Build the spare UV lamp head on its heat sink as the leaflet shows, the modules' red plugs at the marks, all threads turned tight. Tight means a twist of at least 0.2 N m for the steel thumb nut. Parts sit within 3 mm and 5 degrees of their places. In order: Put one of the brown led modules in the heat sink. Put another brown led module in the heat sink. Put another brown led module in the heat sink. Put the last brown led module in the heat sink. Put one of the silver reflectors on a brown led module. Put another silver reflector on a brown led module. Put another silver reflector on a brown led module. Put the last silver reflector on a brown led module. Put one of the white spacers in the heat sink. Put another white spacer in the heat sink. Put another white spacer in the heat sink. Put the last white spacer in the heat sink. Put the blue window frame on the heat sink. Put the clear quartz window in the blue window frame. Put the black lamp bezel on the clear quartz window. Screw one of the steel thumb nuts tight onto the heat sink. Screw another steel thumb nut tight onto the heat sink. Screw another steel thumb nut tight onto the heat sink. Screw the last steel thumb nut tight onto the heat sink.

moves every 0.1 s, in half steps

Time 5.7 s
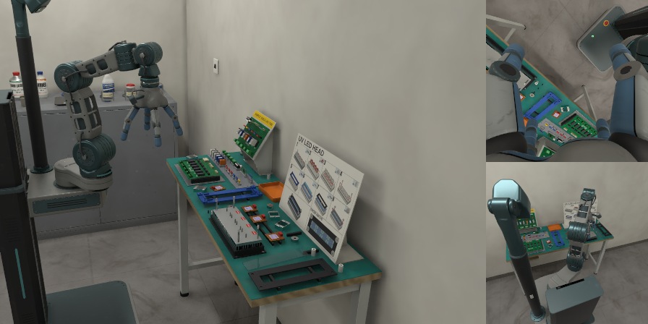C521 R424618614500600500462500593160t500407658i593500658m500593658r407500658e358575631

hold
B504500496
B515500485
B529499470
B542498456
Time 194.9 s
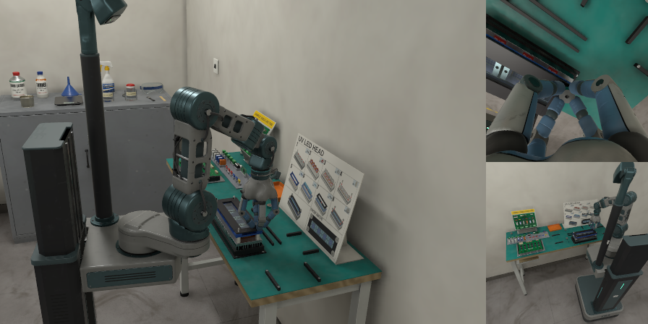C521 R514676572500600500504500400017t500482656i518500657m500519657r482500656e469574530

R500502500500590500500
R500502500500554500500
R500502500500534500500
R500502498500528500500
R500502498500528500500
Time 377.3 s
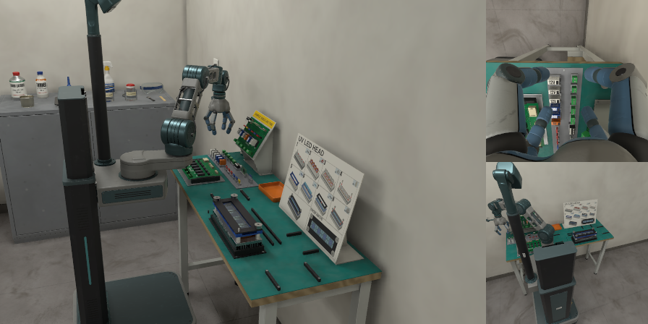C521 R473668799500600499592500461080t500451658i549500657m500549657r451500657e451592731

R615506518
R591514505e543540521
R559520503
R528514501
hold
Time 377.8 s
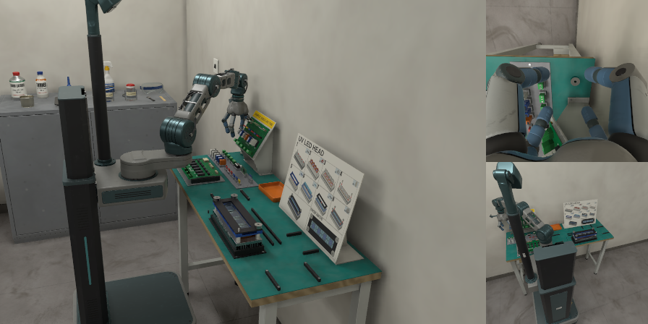C521 R493671801500600500592500461080t500451658i549500657m500550657r451500657e460601738

hold
R500500500
hold
R502508500500500498500
R504522498498500496500
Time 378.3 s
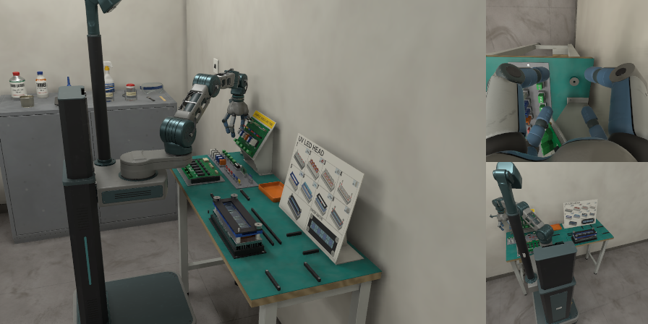C521 R494672801500600500592499461080t500451658i549500657m500550657r451500657e460601737

R505546495497500492500
R507568493497500488500
R507580491497500490500
R503582496497500494500
R502570498
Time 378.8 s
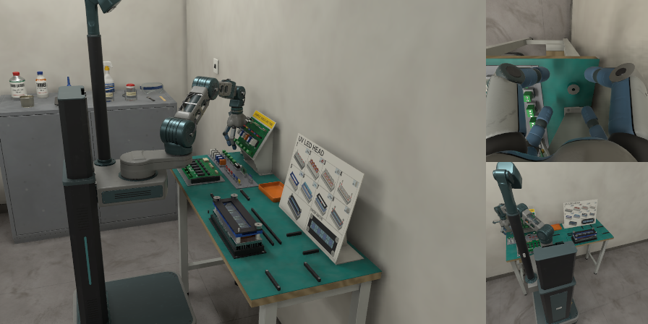C521 R496689799507600497592492461080t500451658i549500657m500550657r451500657e459605740

R498550500
R500528500
R500512500
hold
hold
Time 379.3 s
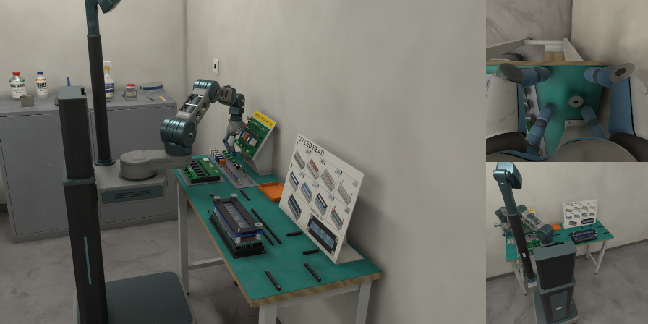C521 R495696800507600497592492461079t500451657i549500657m500550657r451500657e460608741

Rt500512500i488500500m500488500r511500500
R498500500r512500500
R496500500t500512500i488500500m500488500r512500500
R494500503t500512500i488500500m500501500r511500500
R494498503t500505500i492500500m500499500
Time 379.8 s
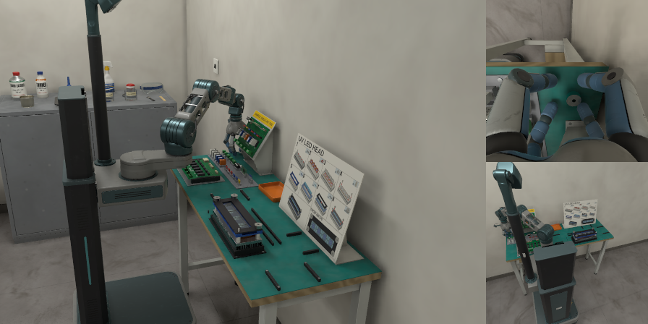C521 R495696800507600497592492461052t500468658i534500658m500540658r466500657e459608741

Rt500505498i492500497m500489497r508500498
R496498500t500512495i482500492m500474492r518500493
R496500500t500519492i473500487m500466486r527500487
R494500503t500517492i475500487m500472487r525500487
Rt500509497i487500494m500486494r514500494
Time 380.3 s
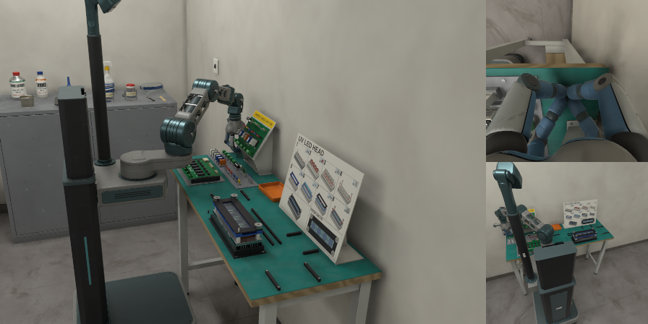C521 R494696800507600497592492461008t500488649i513500649m500515650r486500650e459607742

R494502501t500501501i494500499m500492497r507500498
Rt500485508i517500510m500515509r484500509
R496506500500500502500t500485507i521500510m500518509r481500509
R498508500500500504500i523500509m500518508r480500508
R502506500503500506500i509500503m500512504r493500502
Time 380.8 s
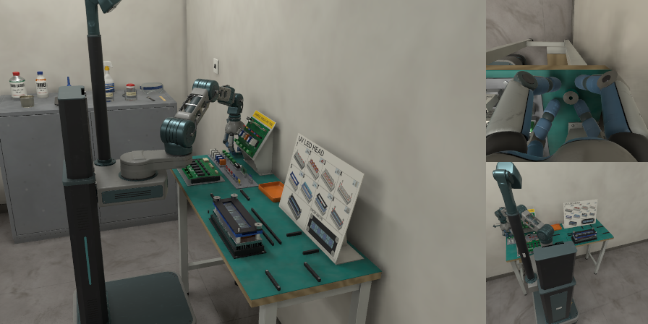C521 R493696801506600497592494461040t500473657i533500659m500532660r469500659e459607742

R504502498503500506500i498500499m500502500r501500499
R504502500503500506500i494500498m500495498r504500499
R502502500503500506500m500493497r503500499
R502504500503500506500r502500499
hold
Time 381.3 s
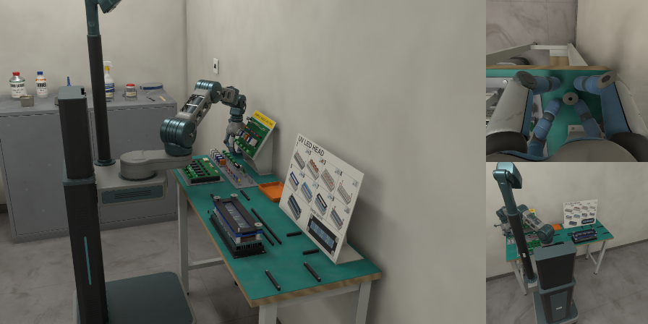C521 R493697800501600499592499461037t500473657i528500658m500529658r472500658e462608740

hold
R500502500500500502500
hold
hold
Rt500504500i495500500m500495500r504500500
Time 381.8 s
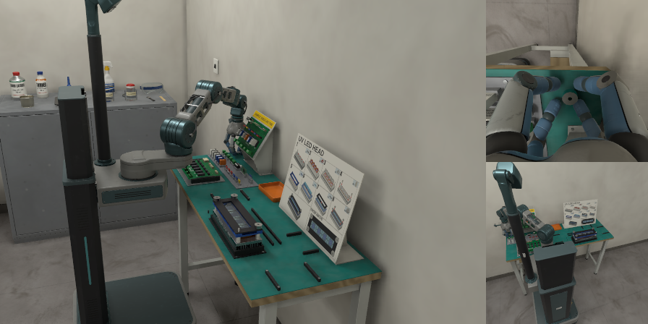C521 R494697800500600500592500461036t500473657i527500658m500528657r473500657e462608740

hold
Rt500504500i494500500m500495500r504500500
Rt500504500i494500500m500495500r505500500
Rt500504500i494500500m500495500
Rt500504500i494500500m500494500r505500500
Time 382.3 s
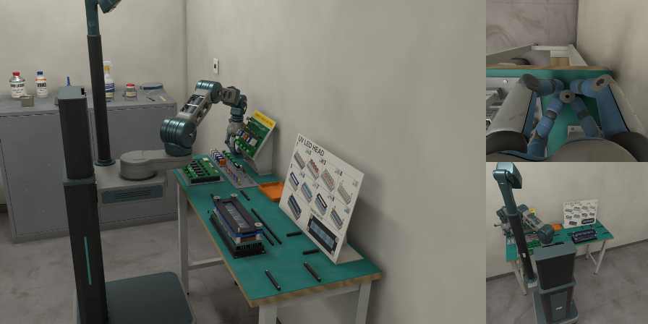C521 R494697800500600500592500461022t500480657i520500658m500522658r479500657e462608740

Rt500504500i497500500m500499500r505500500
Rt500501500i498500499m500498499r501500500
Rt500507496i486500493m500486493r512500494
Rt500514492i475500486m500475486r523500487
R500500500t500519488i468500479m500468480r531500480
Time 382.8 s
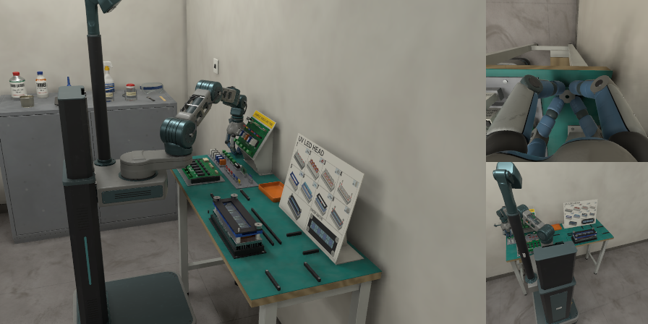C521 R494697800500600500592500461018t500483656i518500657m500520657r481500657e462608740

R500486500t500518490i469500480r530500481
R500466500
R498432498
R494404497500498500500e490468481
R483386494500494500500e483460476
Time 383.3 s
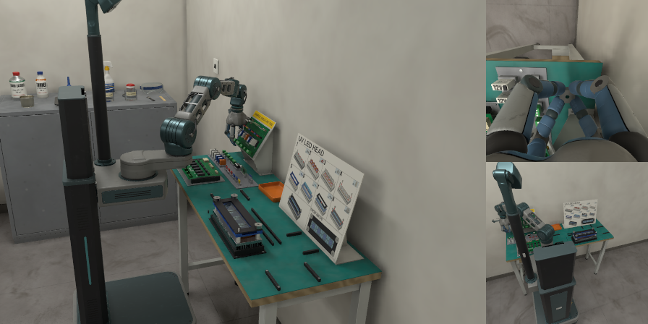C521 R493681800500600500592500462017t500483656i517500657m500519657r481500657e461603737

R466386486500488500500e476454473
R436412474498484500500
R412446456498480500500
R415474432498476500500
R436490407498472502500
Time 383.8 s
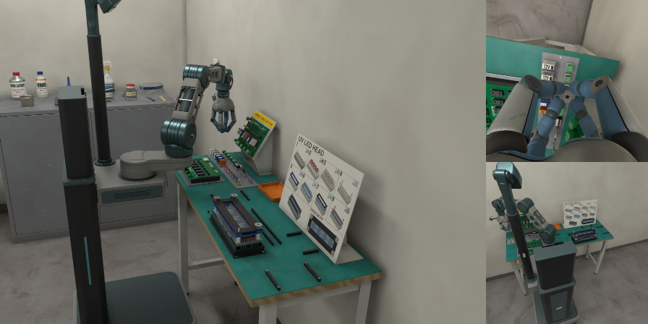C521 R475665789501600500598499478017t500483656i517500657m500519657r481500657e451589724

R470498387500468502500
R497500379500466502500
R511500378498462502500
R515502379498460502500
R518502381498458500500
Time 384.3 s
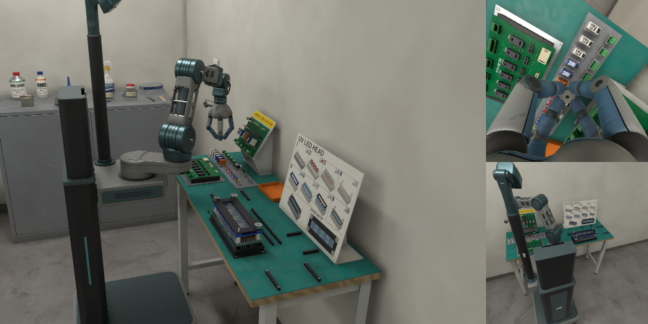C521 R474665758500600501599499512017t500483656i517500657m500519657r481500657e447579696

R518500381498458500500
R516498383498456500500
R516500385498454500500
R516500385498454500500
R518500385498452500500
